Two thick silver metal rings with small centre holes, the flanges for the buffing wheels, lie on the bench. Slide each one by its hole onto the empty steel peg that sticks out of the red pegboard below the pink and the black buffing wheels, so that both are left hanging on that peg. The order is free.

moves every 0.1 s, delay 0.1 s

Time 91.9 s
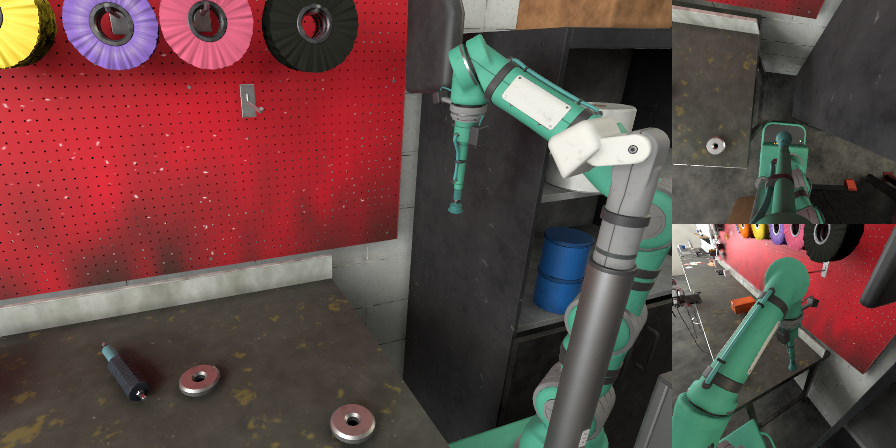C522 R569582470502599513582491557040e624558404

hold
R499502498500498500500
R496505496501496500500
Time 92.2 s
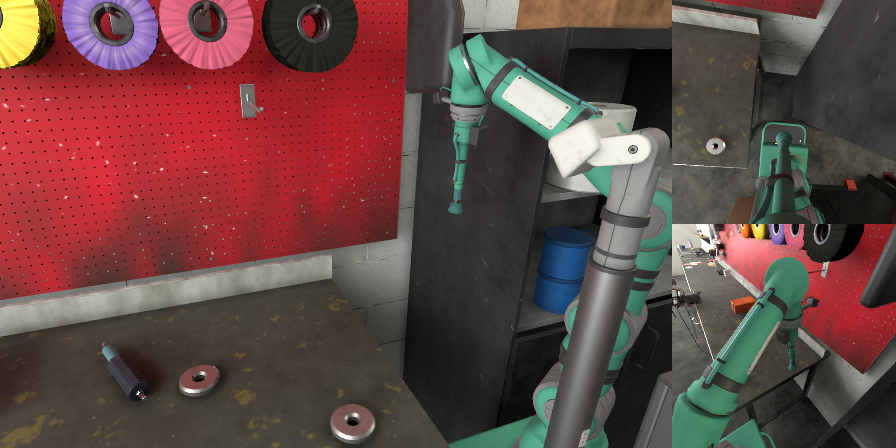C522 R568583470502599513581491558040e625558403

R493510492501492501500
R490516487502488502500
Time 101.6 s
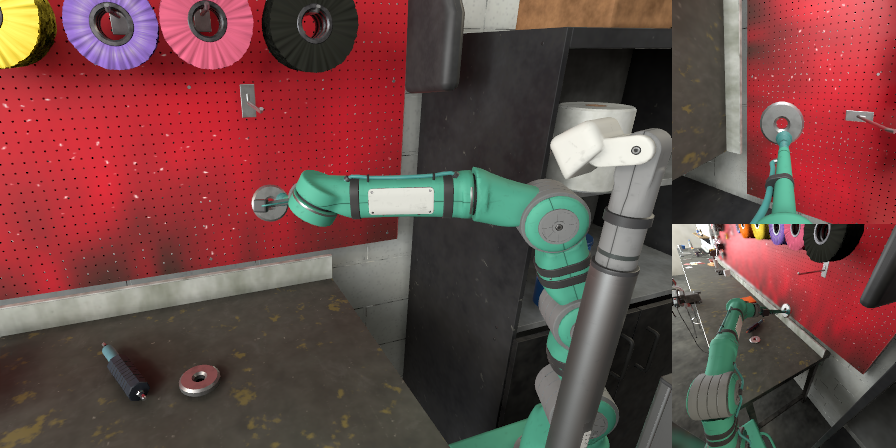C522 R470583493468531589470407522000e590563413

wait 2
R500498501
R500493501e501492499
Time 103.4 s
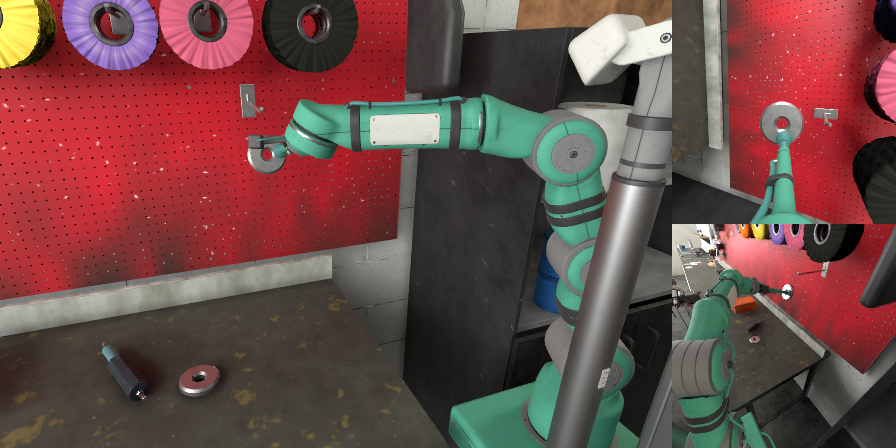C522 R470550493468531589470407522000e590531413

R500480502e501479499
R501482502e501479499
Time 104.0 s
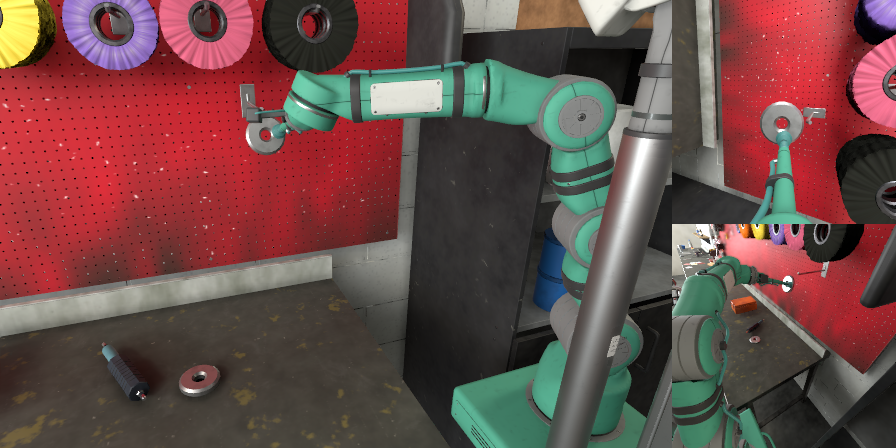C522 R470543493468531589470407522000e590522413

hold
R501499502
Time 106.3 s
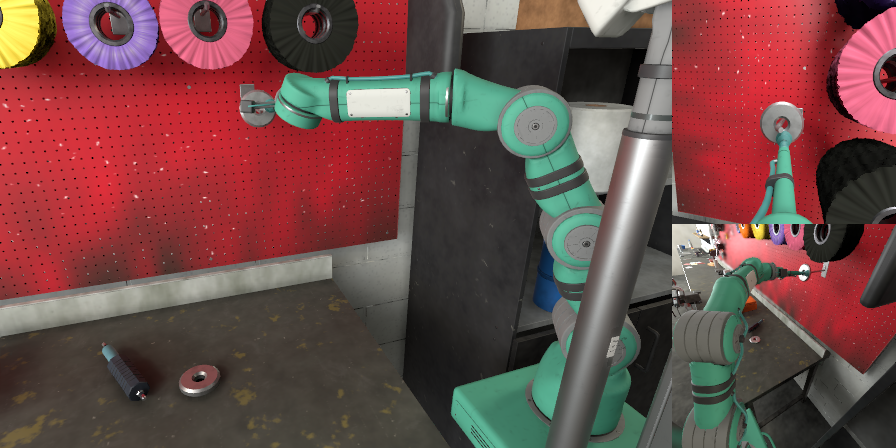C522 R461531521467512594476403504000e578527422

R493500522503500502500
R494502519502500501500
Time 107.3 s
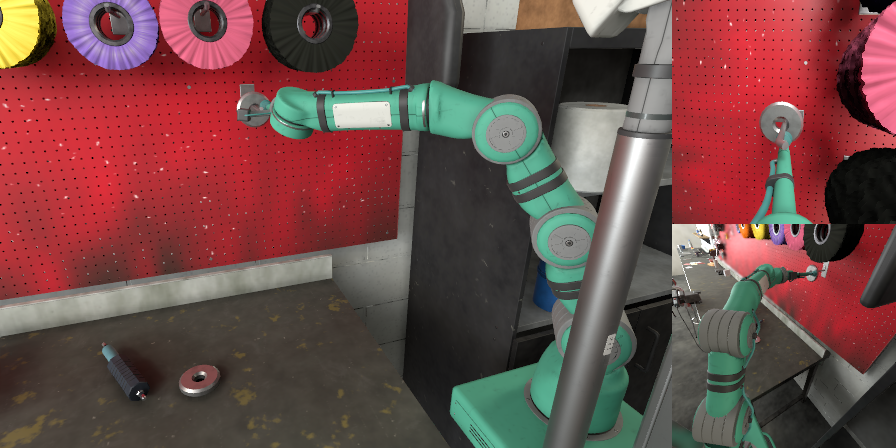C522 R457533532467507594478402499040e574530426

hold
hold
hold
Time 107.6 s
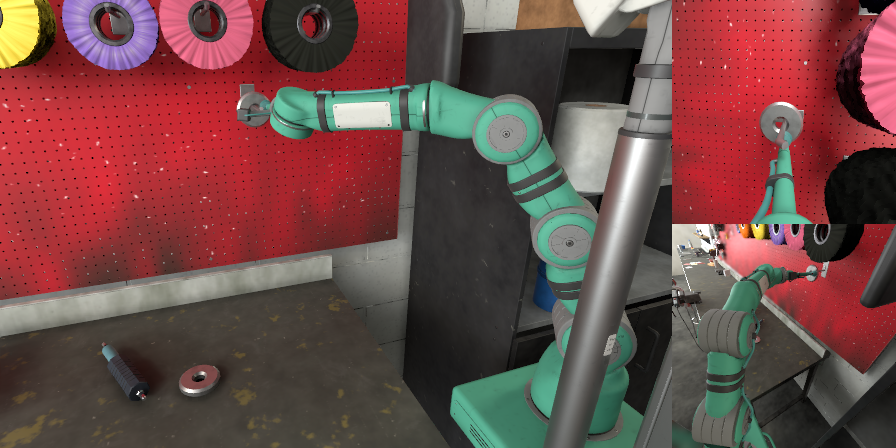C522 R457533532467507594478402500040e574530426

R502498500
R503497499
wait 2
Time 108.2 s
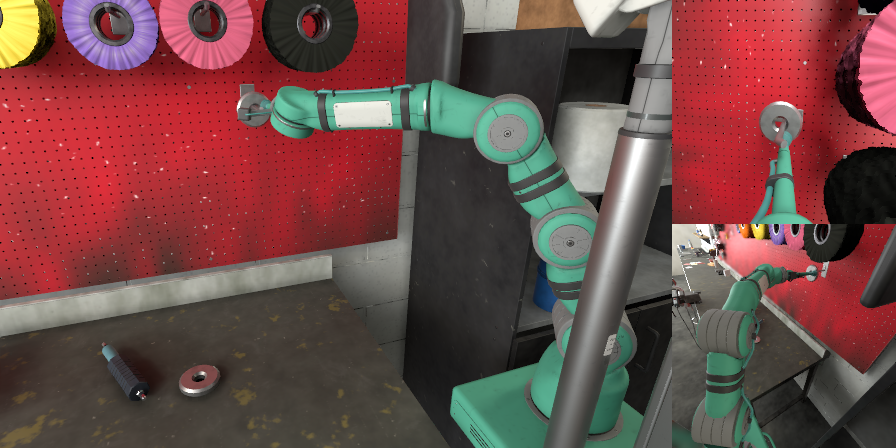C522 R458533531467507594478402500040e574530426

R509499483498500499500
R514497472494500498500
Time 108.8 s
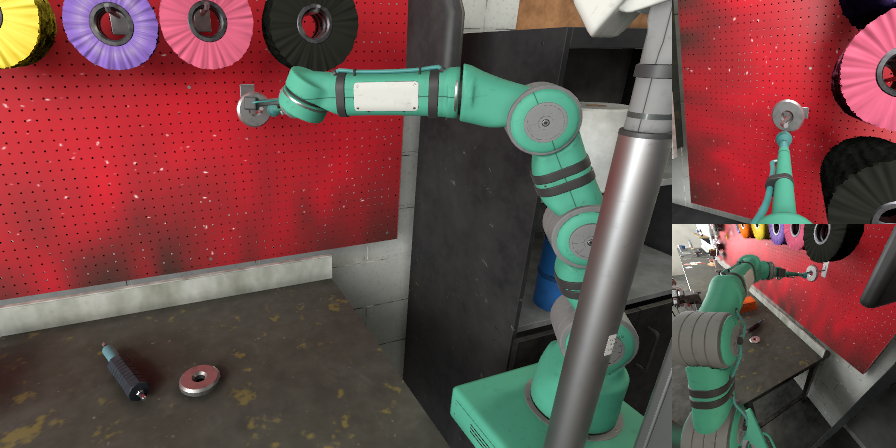C522 R466534509467524591473405515040e585523417

R504528462487499498500
R495537470487499499500
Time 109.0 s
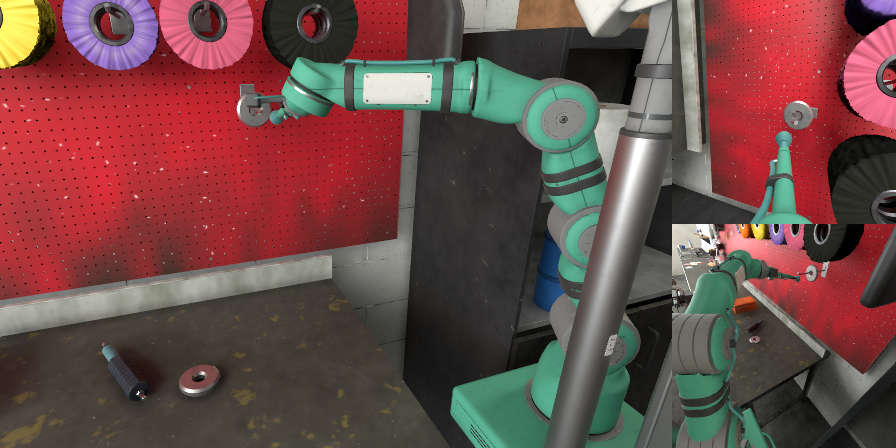C522 R467540500466533588471407524040e588522415

R491541475487498501500
R488544477488498501500
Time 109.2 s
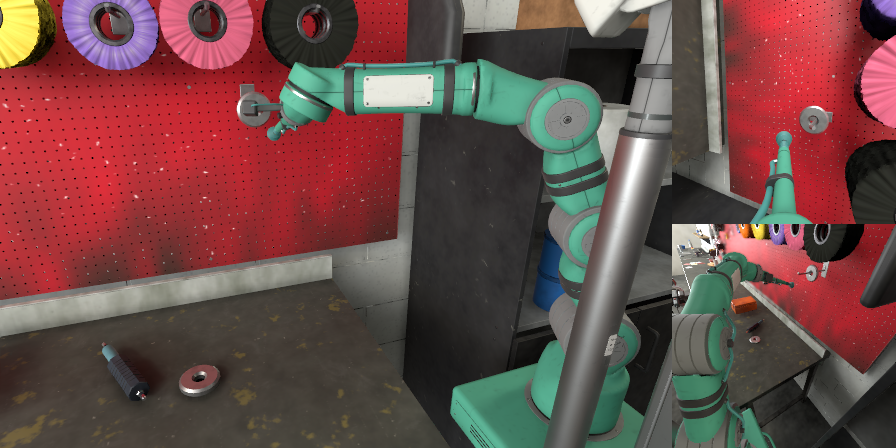C522 R465550494465541584471410532040e587523415

R489543478488498501500
R488545478487497501500
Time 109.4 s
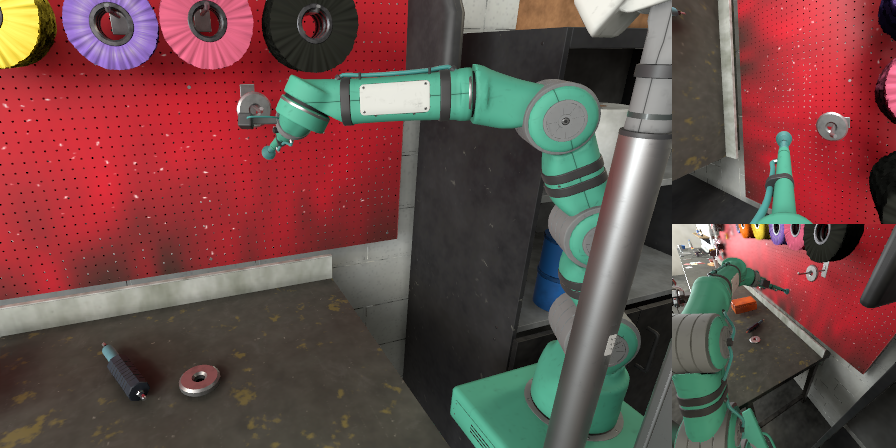C522 R462560489464548580471413539040e585523414

R489543478487497502500
R489543478488498502500
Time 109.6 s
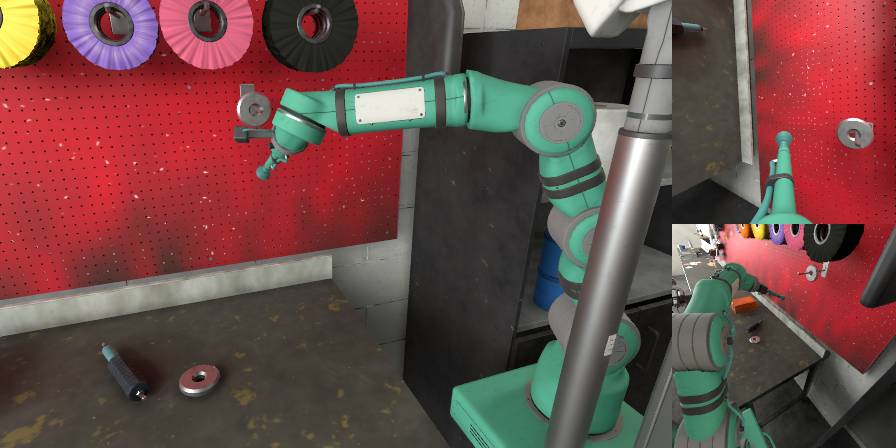C522 R459572483461556573472417549040e584524414

R488544478488497501500
R488543478488497501500
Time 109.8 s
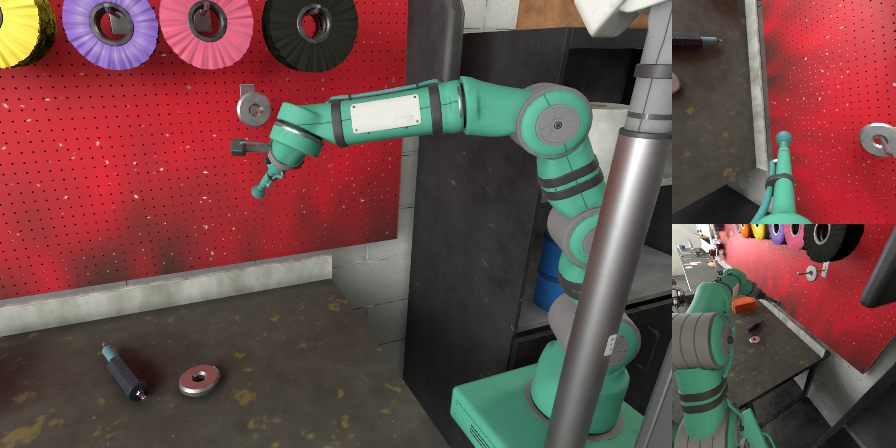C522 R456580479460561569471421554040e582525414

R489543478488497502500
R489543477488497502500
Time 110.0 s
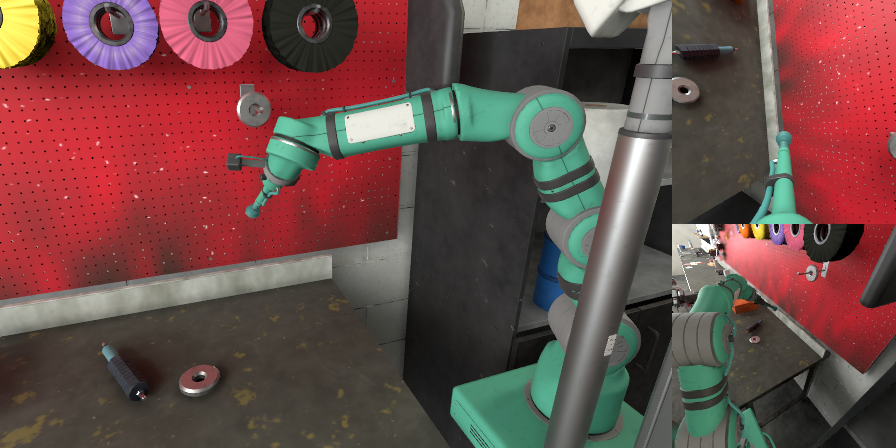C522 R453592473457567560471426561040e581526414

R489543478487497501500
R489543478487497501500
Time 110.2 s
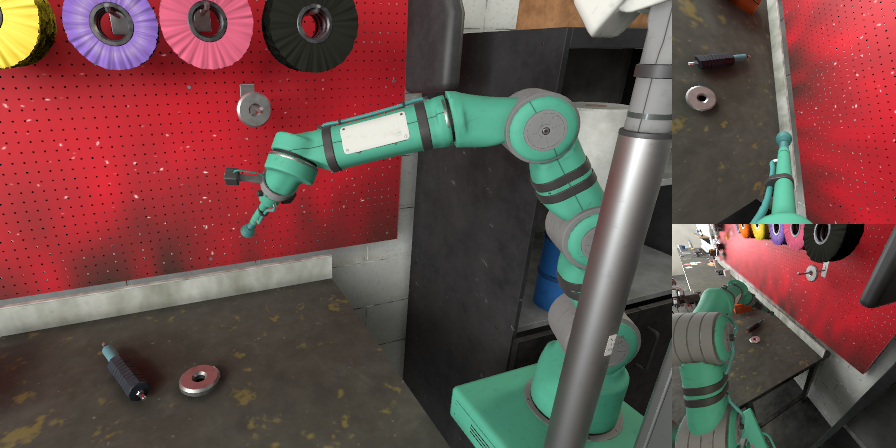C522 R451600469456571555471431566040e578527415

R489543478488497502500
R489543478488497502500
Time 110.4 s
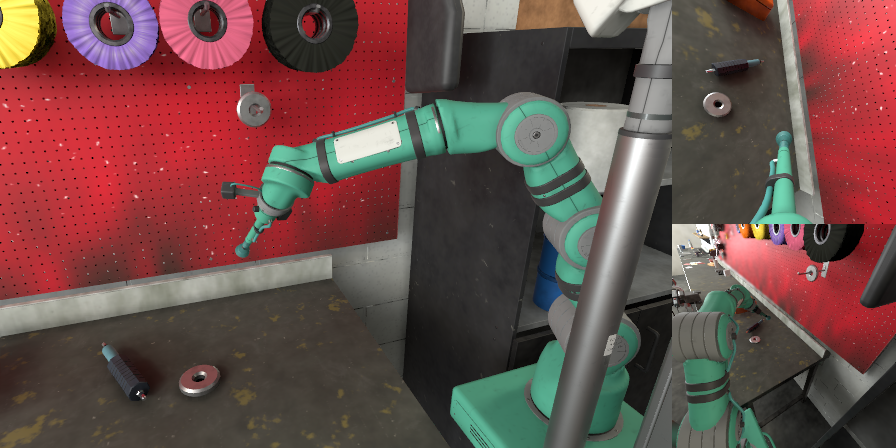C522 R448610464455575548470437571040e576529415

R488543478488497502500
R488544478488497502500
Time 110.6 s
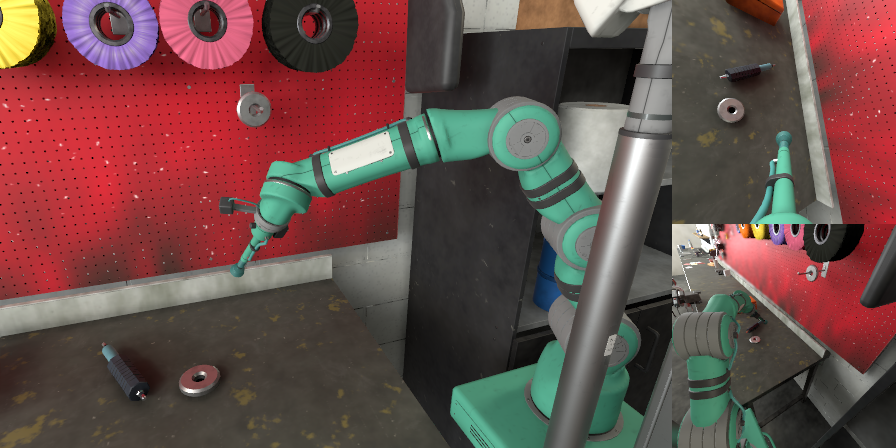C522 R444623457453580538469445577040e572531416

R489543477488498502500
R489543477488497502500
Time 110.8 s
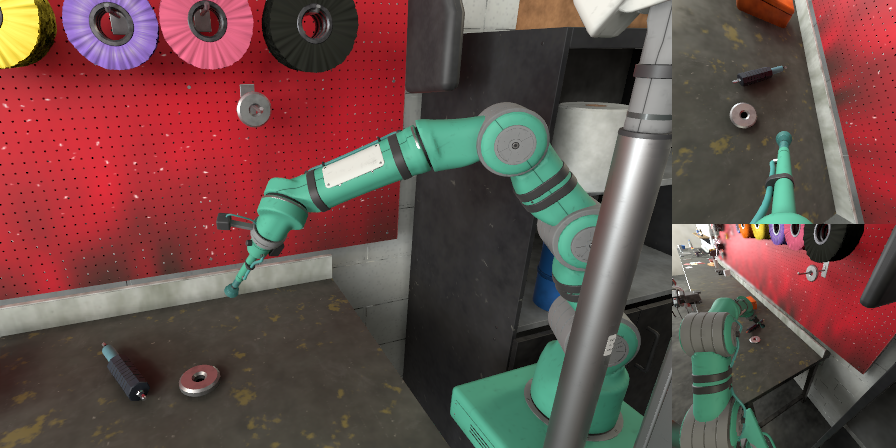C522 R442630453452581532469450581040e569533417

R489542478488497502500
R490539480489497502500
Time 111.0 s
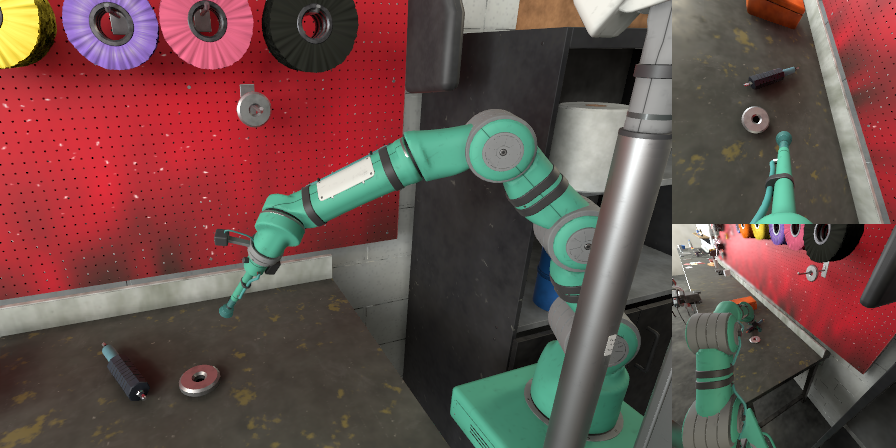C522 R439642447450584522468459585040e565536418

R491534483490498502500
R493525487492498501500
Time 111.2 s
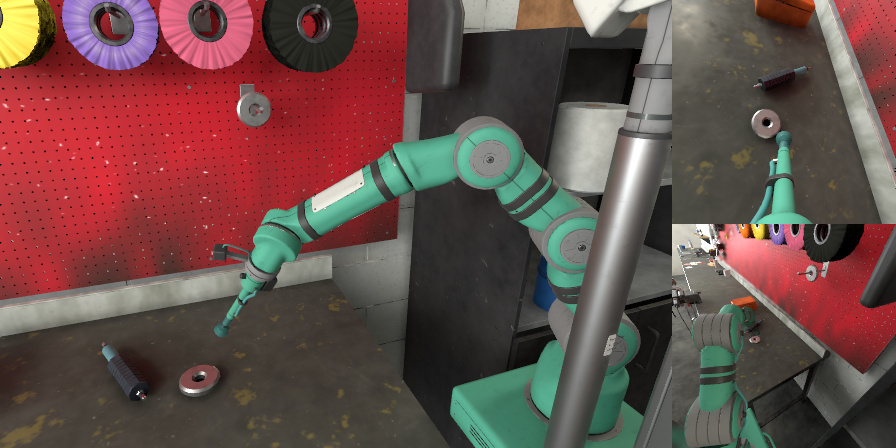C522 R437648444449584517467463587040e561539418

R496516491495498501500
R499508495497499501500
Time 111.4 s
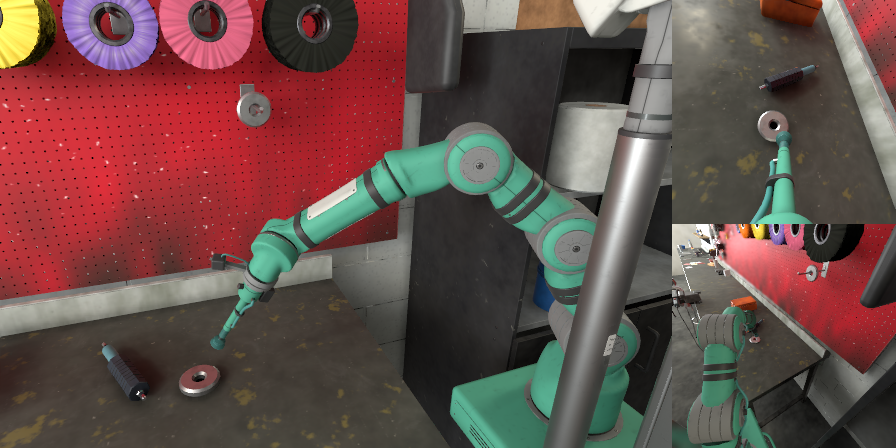C522 R436652442449585513466466588040e559541419

R501503498
hold
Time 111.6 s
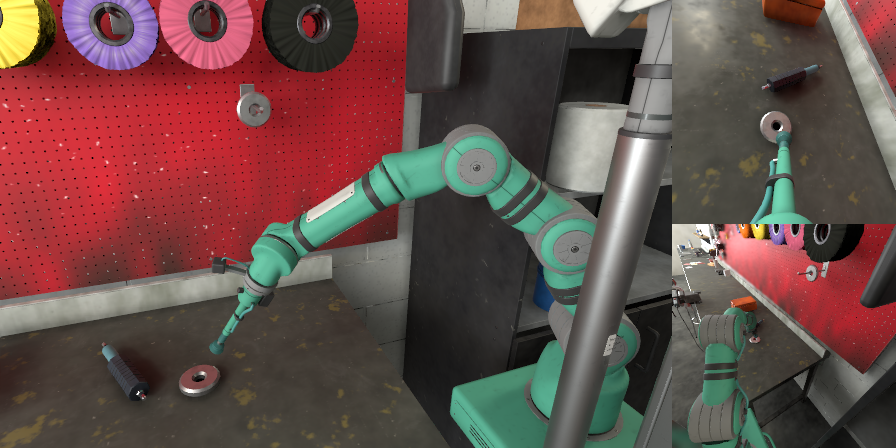C522 R436653442448585512466467588040e559541419

hold
R501499500
hold
R500499500
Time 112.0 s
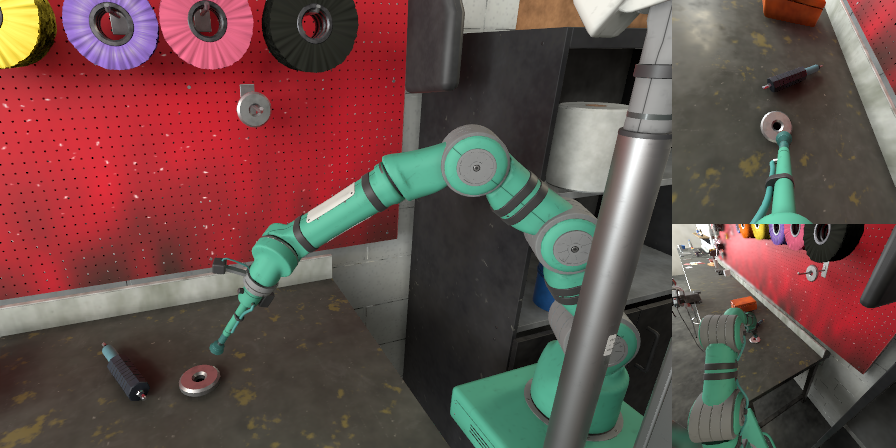C522 R436653442448585512466467588040e559541419

R499501500499500497500
R498503501498500493500
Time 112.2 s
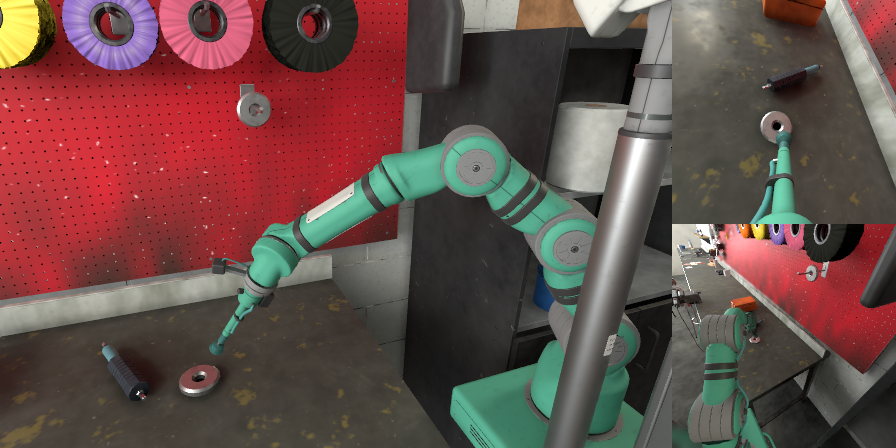C522 R435654442450586511465468588040e558542420

R496506501498500489500
R495508501497500487500
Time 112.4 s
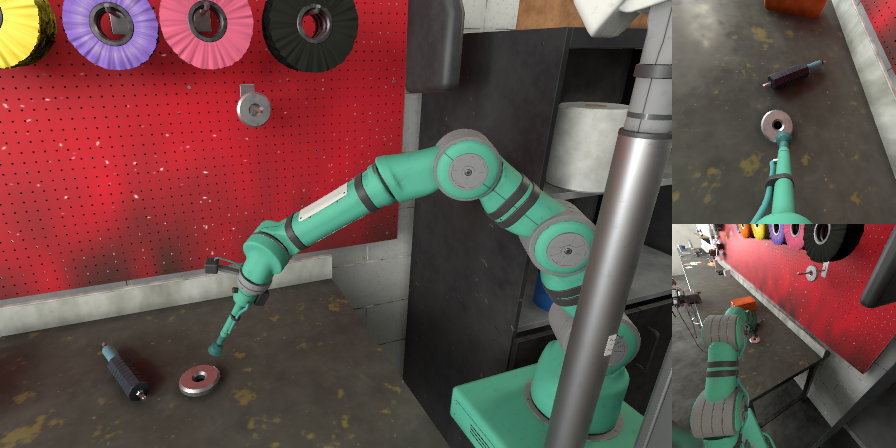C522 R434655442457590510463473589040e553545420

R495509501497500485500
R495509501497500485500
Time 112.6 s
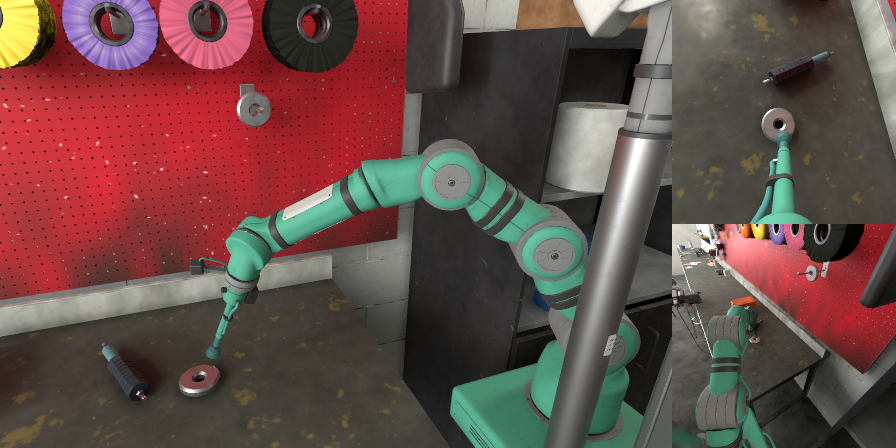C522 R433658442468594508460479589040e547551422

R496510500496500486500
R498510501496500486500
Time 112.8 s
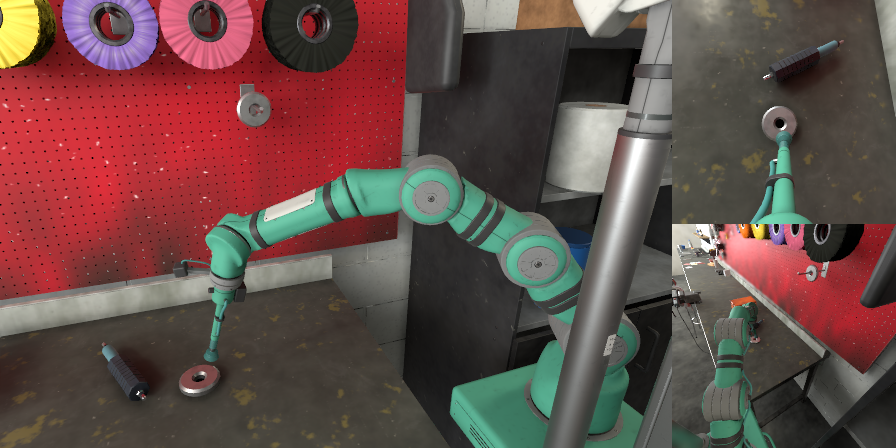C522 R432660442479598505458486590040e540558423

R499509501497500488500
R500508500498500489500
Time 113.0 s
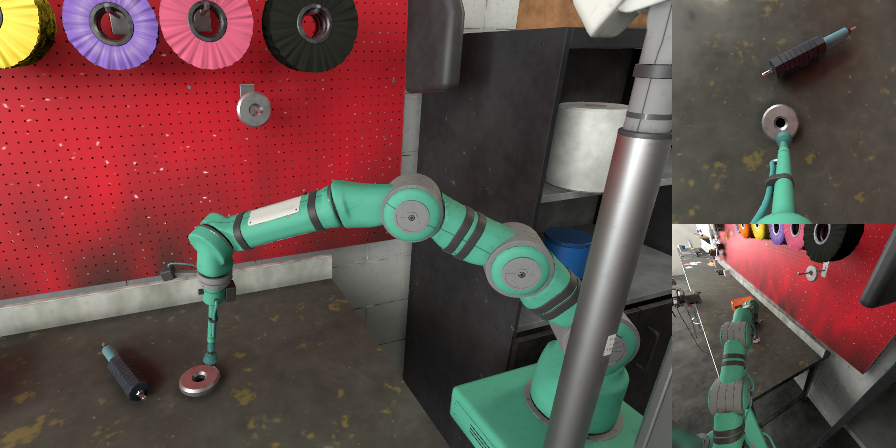C522 R431662442488599502457493590040e534567424

R501506500498500491500
R501507499498500493500
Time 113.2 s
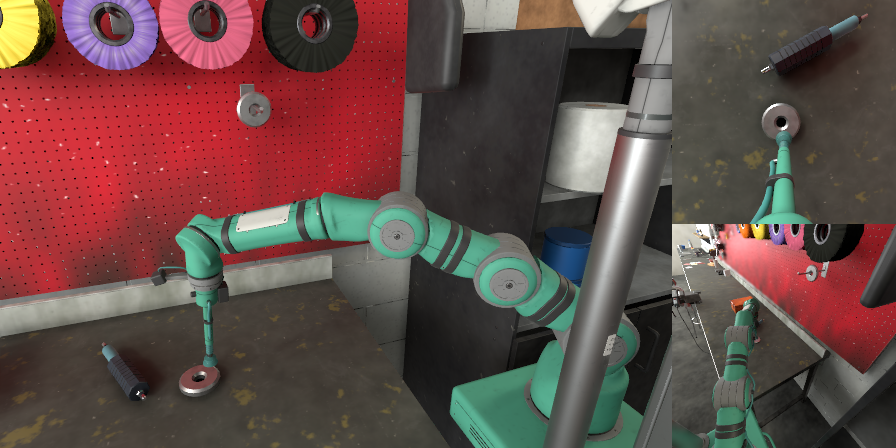C522 R431664442496600501457497590040e529576425

R501507500499500496460
R501509500
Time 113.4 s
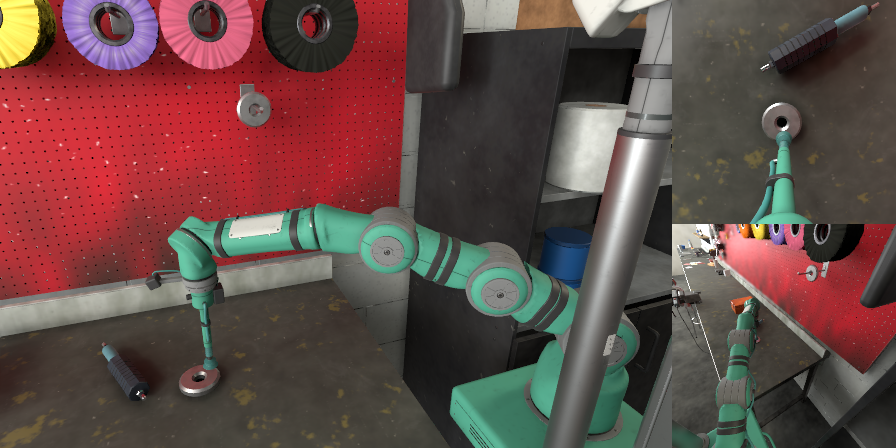C522 R431666442500600500457500590040e526582426

R502509500
R502509500500500500500
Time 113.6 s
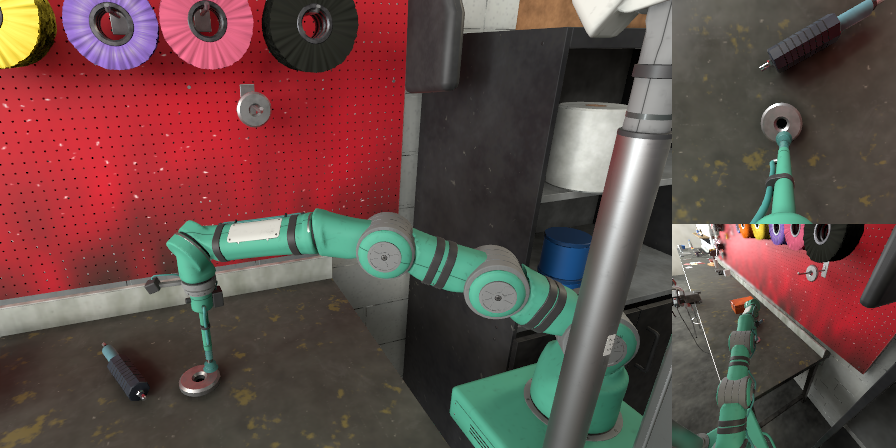C522 R431668442500600500457500590000e526582426

R501508500
R501505500
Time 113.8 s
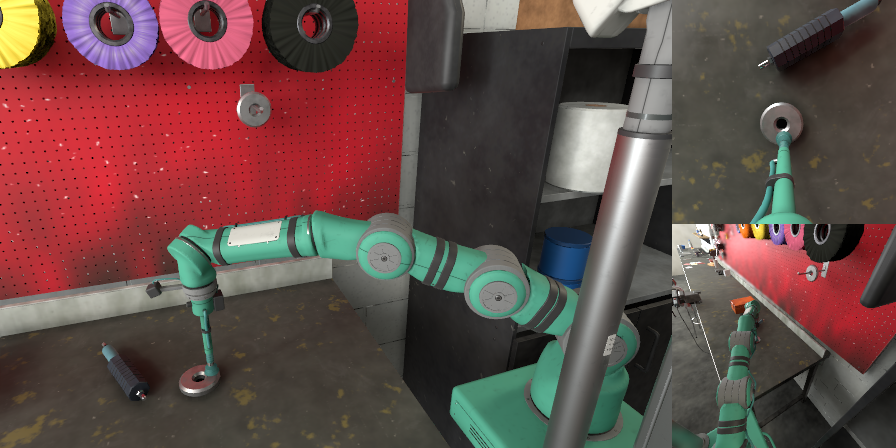C522 R431671442500600500457500590000e526583426

hold
Re499509500
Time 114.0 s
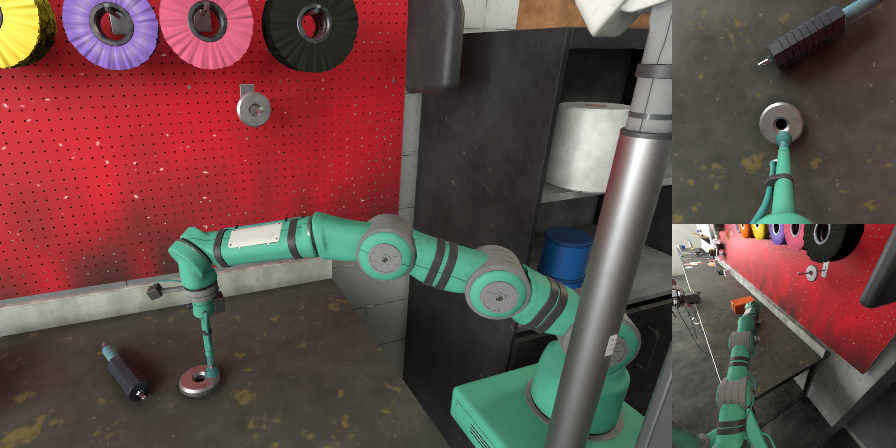C522 R431671442500600500457500590000e526583426

Re499508499
Re499508499
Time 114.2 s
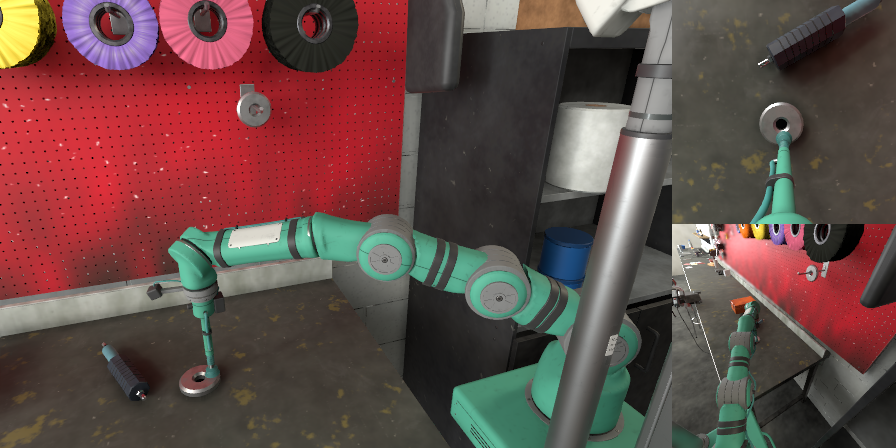C522 R431671442500600500457500590000e526584426

Re499506499
Re499506499
Re499506499
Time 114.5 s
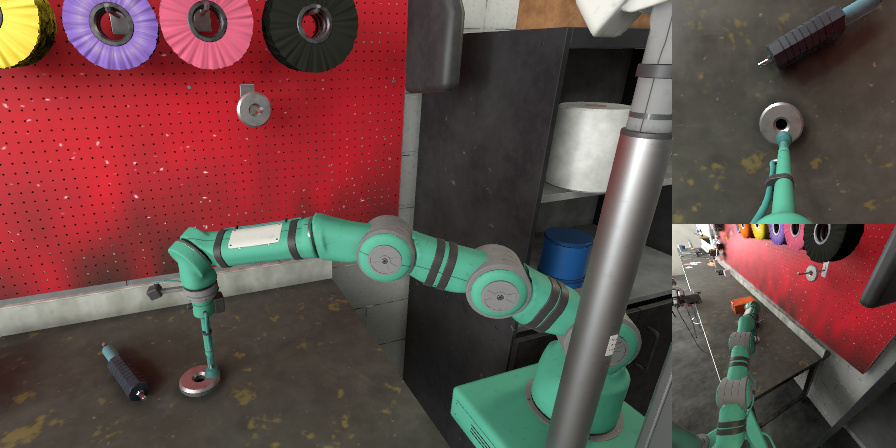C522 R431671442500600500457500590000e526584426

R500498501
R500490501501500500500
R500478501503500501500
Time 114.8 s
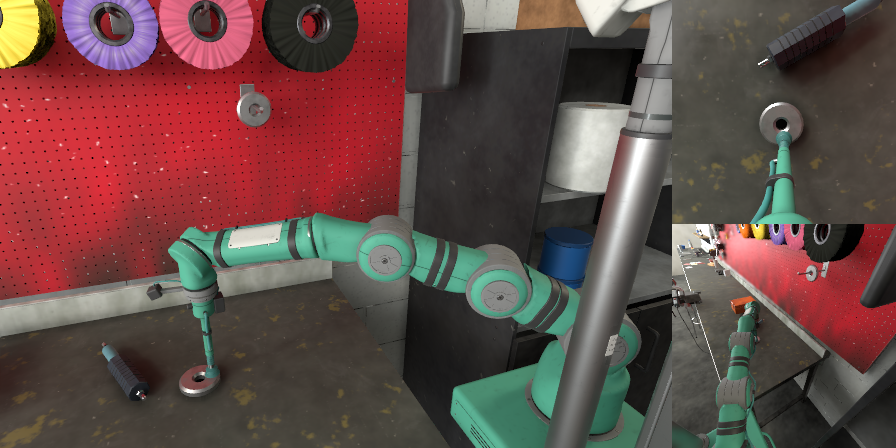C522 R431670442500600501457499590000e526583426

R501464502506499502500
R505455505509499503500
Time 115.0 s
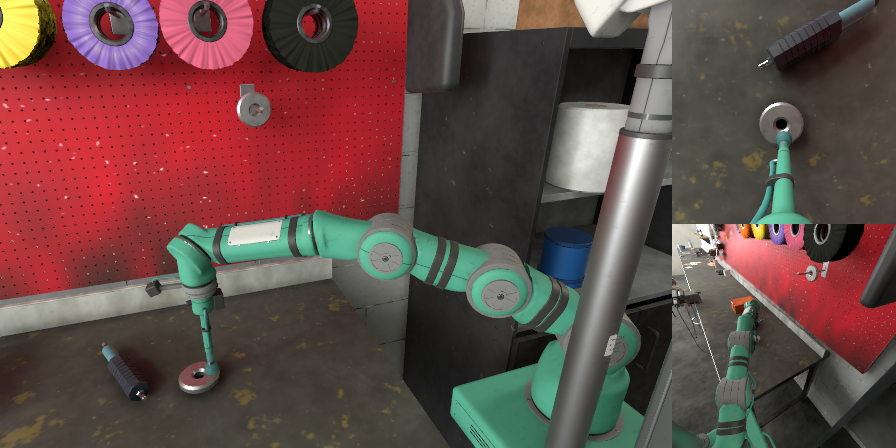C522 R431664443499600504457496590000e528578424

R509451510512499503500
R512451514513499503500
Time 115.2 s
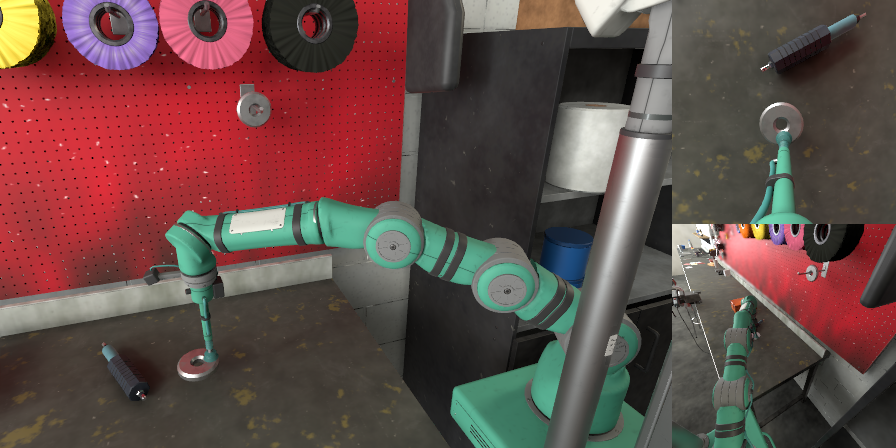C522 R433654444496599512456488589000e532568421

R515454518512499503500
R518455522512499503500
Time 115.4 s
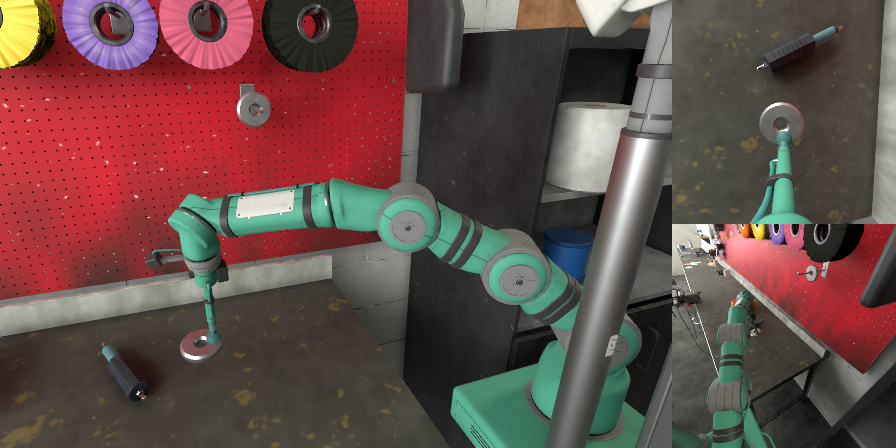C522 R435644447493597521456478587000e538559419

R519456523513499503500
R519457523513499503500
